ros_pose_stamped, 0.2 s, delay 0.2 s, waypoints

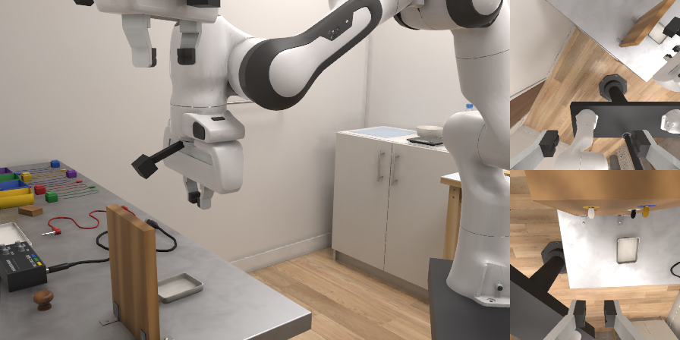R 559 46 219, 3 -2 -100, 79 -61 4, 20. L 481 293 449, 0 0 -100, 0 -100 0, 80. Camera 243 760 452, 29 -93 -23, -96 -29 0
right_pose: {position: {x: 0.5594, y: 0.0458, z: 0.2185}, orientation: {x: 0.896, y: 0.444, z: 0.010, w: 0.018}}
right_gripper: {position: 0.0197}
left_pose: {position: {x: 0.4808, y: 0.2929, z: 0.4495}, orientation: {x: -1.000, y: 0.000, z: 0.000, w: 0.000}}
left_gripper: {position: 0.0800}

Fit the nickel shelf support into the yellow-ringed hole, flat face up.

finished: true
